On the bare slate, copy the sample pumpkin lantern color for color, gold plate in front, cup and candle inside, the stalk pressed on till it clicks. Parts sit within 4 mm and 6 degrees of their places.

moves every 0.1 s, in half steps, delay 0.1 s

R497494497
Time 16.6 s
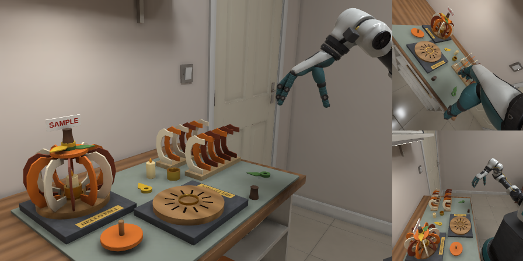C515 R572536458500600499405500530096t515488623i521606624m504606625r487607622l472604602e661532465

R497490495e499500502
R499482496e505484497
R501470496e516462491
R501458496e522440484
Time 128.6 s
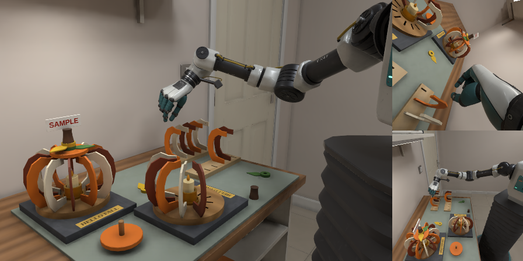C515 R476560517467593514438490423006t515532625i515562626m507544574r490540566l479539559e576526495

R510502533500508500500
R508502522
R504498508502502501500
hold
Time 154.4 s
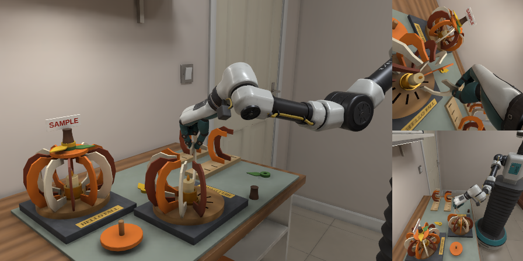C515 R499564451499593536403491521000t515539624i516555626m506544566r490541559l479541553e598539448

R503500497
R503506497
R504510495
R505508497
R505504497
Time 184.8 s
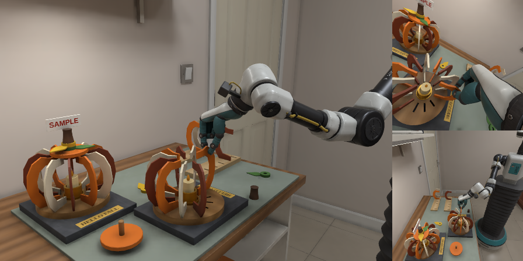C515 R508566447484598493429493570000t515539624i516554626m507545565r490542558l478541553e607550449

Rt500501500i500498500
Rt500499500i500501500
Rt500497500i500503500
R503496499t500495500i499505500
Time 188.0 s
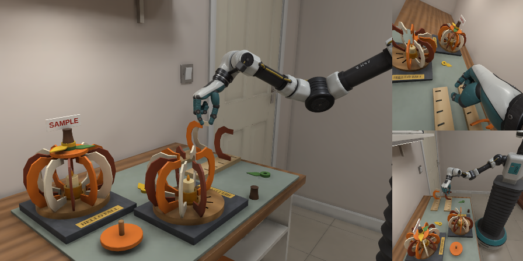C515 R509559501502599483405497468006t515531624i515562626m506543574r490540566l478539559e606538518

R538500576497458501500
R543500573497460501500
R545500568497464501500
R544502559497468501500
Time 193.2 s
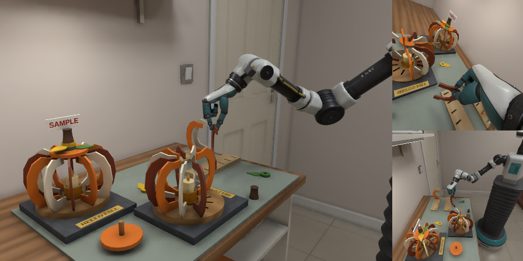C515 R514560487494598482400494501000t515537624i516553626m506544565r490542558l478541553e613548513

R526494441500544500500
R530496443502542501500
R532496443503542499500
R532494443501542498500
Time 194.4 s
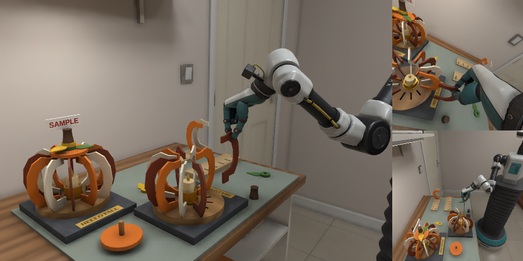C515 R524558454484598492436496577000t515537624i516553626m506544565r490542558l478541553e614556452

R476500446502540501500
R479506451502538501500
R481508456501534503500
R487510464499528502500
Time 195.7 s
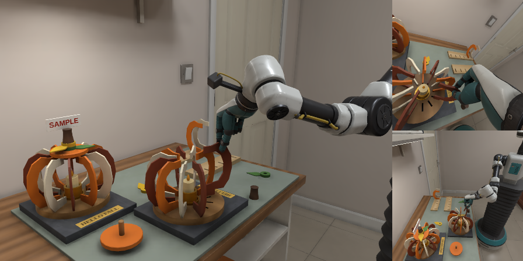C515 R516561439482598501473494596000t515537624i516553626m506544565r490542558l478541553e605540438

R492498497502504501500
R494498498502504501500
R499498497
R501500498
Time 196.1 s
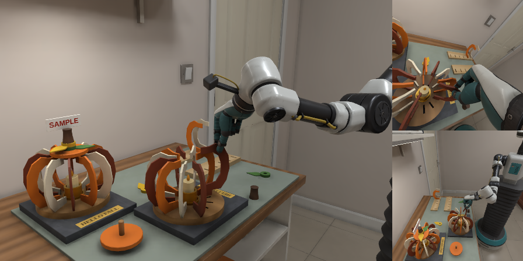C515 R515562439481598503476493597000t515537624i516553626m506544565r490542558l478541553e604538437

hold
hold
hold
R502498501
R502500501
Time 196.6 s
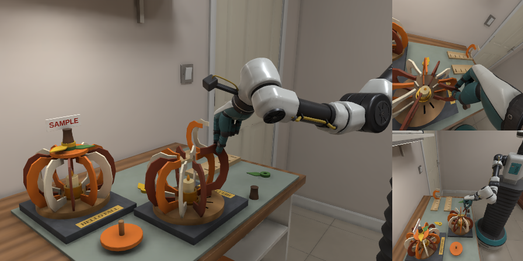C515 R514562439481598503476493597000t515537624i516553626m506544565r490542558l478541553e603538437

R504502501
R504502499
R503502499
R503502499
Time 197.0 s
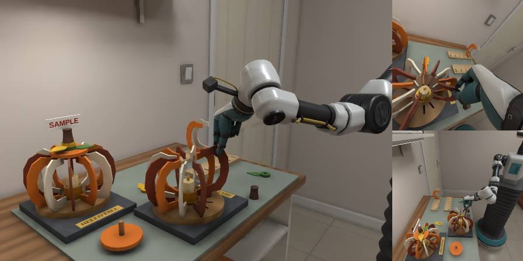C515 R514563439481598503476493597000t515537624i516553626m506544565r490542558l478541553e604539438

R503502499
R503502499
R503500499
hold
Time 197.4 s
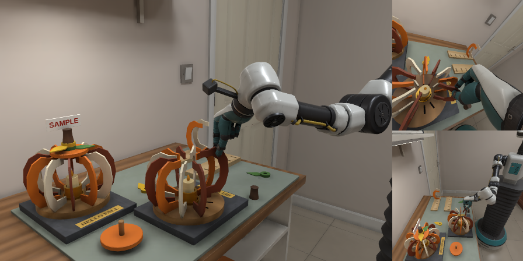C515 R514564439481598503476493597000t515537624i516553626m506544565r490542558l478541553e604539438

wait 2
R505502497
R505506497
R503508497
R503506499
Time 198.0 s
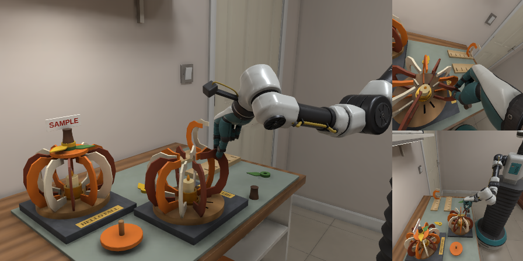C515 R514565439481598503476493597000t515537624i516553626m506544565r490542558l478541553e604539438

R503504499
R503502499t502506499i501496499
R503500499t500502500i500499500
Rt500499500i500501500
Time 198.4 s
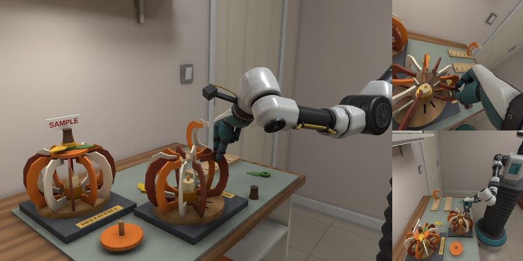C515 R514567439481598503476493597000t515537624i516553626m506544565r490542558l478541553e604540438

Rt500496500i500502500
Rt500494499i500504499
Rt500493500i499509499m500499503r500500502l500500502
Rt500497500i499507500m500498504
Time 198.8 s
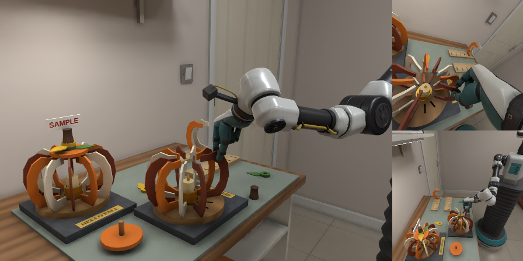C515 R514567439481598503476493597002t515533624i516556625m506544565r490542558l478541553e604540438

Ri499505500m500498505r500497504l501498503
Rt500502500m500498504r500498504l501498503
R504490499m500500502l501499504
R503482499t500501500m500500502r500500502l500500503
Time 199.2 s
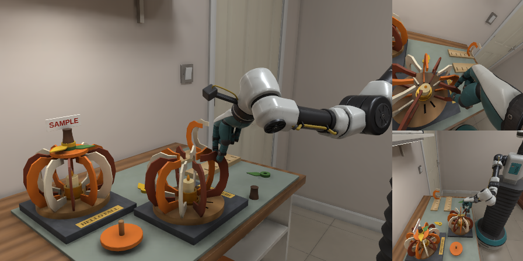C515 R514567439481598503476493597006t515531624i516562625m506542571r490540563l479539557e604540438

R503468499m500501502r500500502
R503454499l500500501
R501444503m500501502
R499444510500502500500r500501501
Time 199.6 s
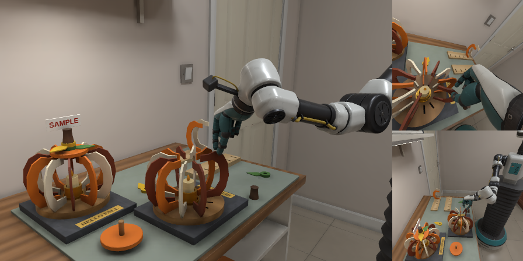C515 R514561439481598502476493597006t515532624i516562625m506543573r490540565l479539559e604538438

R496458530500504500500
R496480549500508500500m500501501
R498502569500510500500
R500514580500512500500
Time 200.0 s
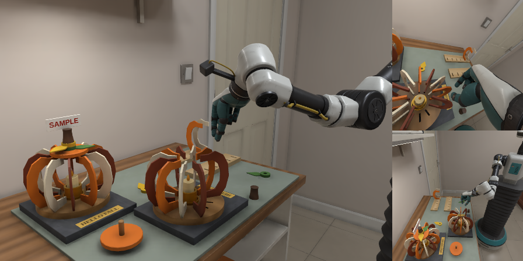C515 R513555446481598503479493598006t515532624i516562625m506543574r490540566l479539559e601537440

R504518583501512503500
R507518580501512503500
R511510567502512501500
R514502551501510498500
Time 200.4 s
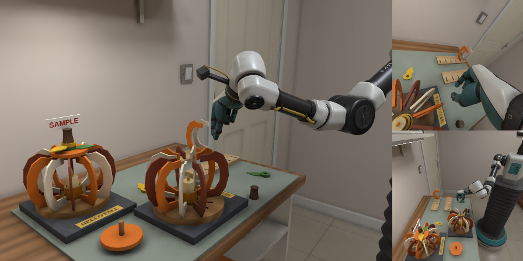C515 R514559462480598505487493599006t515532624i515562625m506544574r490540566l479539559e600542449

R515496530501508498500
R513494519500506500500
R508494507
hold
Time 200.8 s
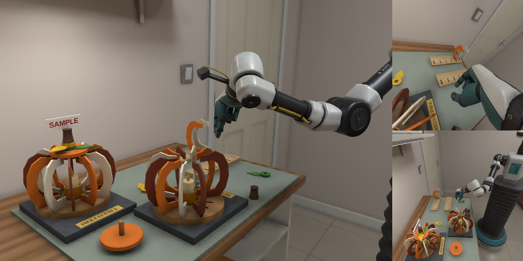C515 R516559468481598506492493599006t515532624i515562625m506544574r490540566l479539559e600544453

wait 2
B503501498
B508504495
B514506492
B519509489
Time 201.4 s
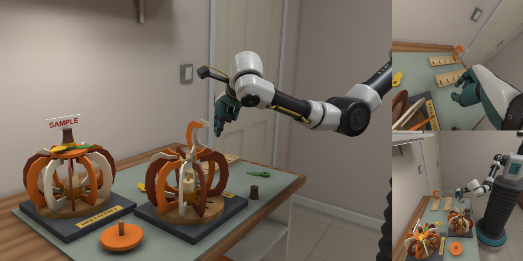C515 R515559469481598506493493599006t515532624i515562625m506544574r490540566l479539559e599544453

B525511485
B530514482
B534516479
B538517476
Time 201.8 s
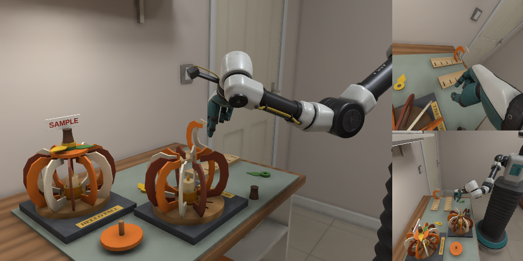C515 R509559468482598506497493600006t515532624i515562625m506544574r490540566l479539559e592544449

B542518474
B545520472
B548521471
B549522470
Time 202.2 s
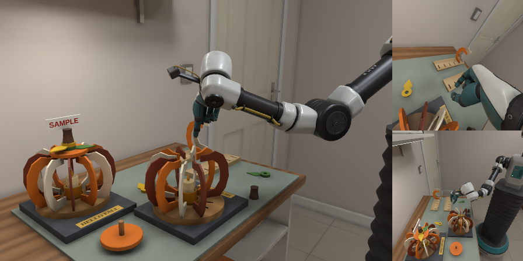C515 R499559467482598508504493600006t515532624i515562625m506544574r490540566l479539559e580544442

B549522470
B549522470
B550522470
B548521471
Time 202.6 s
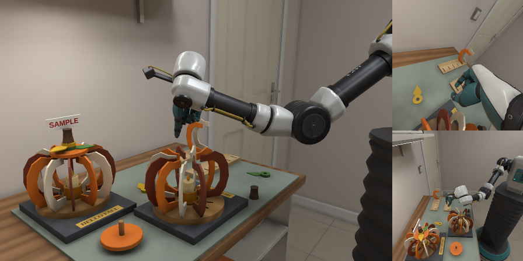C515 R486559467483598509513493599006t515532624i515562625m506544574r490540566l479539559e565544435

B546520471
B543519473
B540518475
B537517478
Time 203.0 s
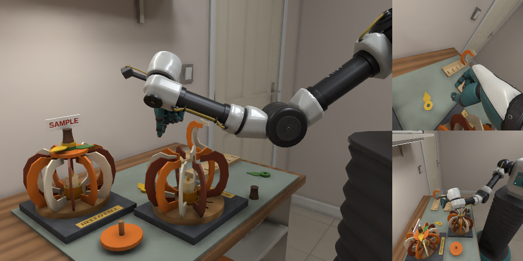C515 R474559468484598511521493598006t515532624i515562625m506544574r490540566l479539559e551544430

B532514481
B526512484
B521510487
B516508490
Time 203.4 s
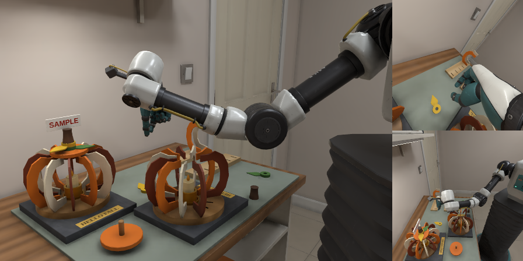C515 R465559470485598512526493596006t515532624i515562625m506544574r490540566l479539559e540544427

B511505493
hold
hold
hold
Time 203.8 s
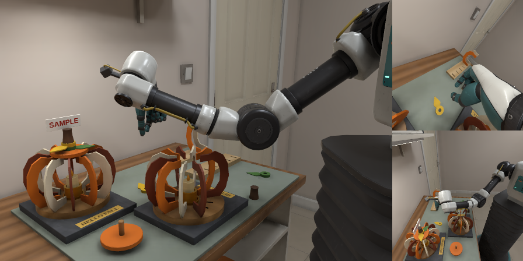C515 R462559470485598512529493596006t515532624i515562625m506544574r490540566l479539559e536544426

R503498503
R501500511
R500504525502502501500
R501506540502506501500
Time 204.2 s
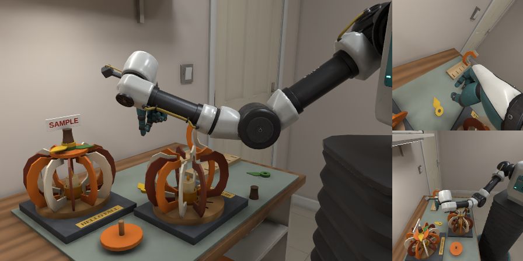C515 R463559472485598512528493596006t515532624i515562625m506544574r490540566l479539559e536544427

R507510559502508501500
R515508575501510503500
R524506590501512503500
R532504599500516500500
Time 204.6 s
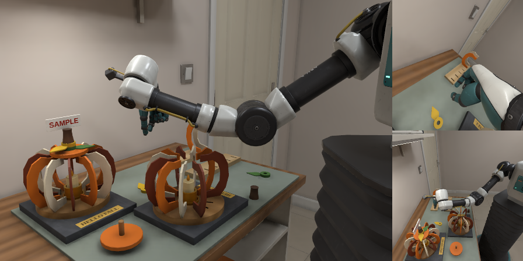C515 R464562482485598514533492594006t515532624i515562625m506544574r490540566l479539559e536544434

R538502606500518500500
R542498607500520500500
R548494607500522500500
R551492606498522499500
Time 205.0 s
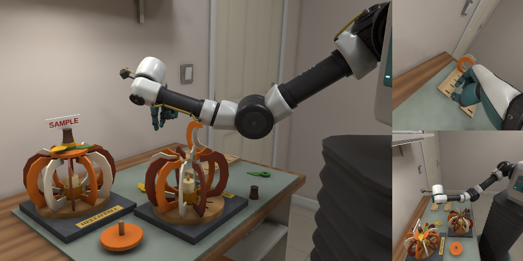C515 R470563503486598515544492590006t515532624i515562625m506544574r490540566l479539559e539543447

R555490605498522499500
R559490602500522500500
R562488599500522500500
R563488595500520500500
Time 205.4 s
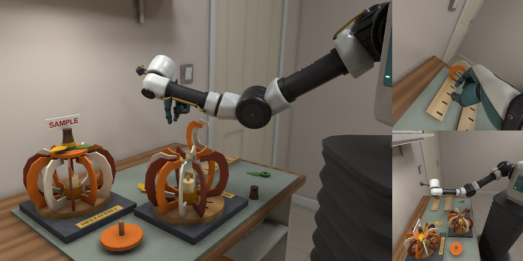C515 R480562524489598516556493582006t515532624i515562625m506544574r490540566l479539559e542539460

R558490585500518500500
R552492572500516500500
R544494557500512500500
R537494542500510500500
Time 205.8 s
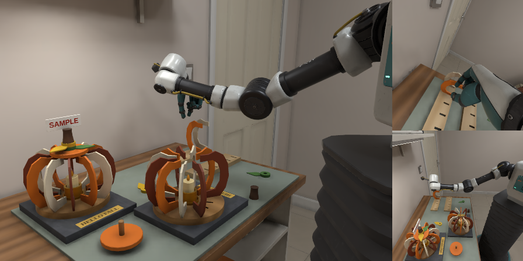C515 R492561541491598517566493574006t515532624i515562625m506544574r490540566l479539559e545534471

R527496528
R518496516500504500500
R508496507
hold
